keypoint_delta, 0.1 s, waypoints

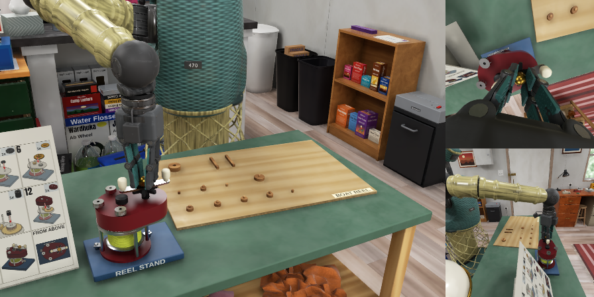R -153 447 822, 1 100 0, 98 -1 -18, 18. Camera 631, 1 42 91, 100 -2 0

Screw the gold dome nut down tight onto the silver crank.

R502500501521501517475501481
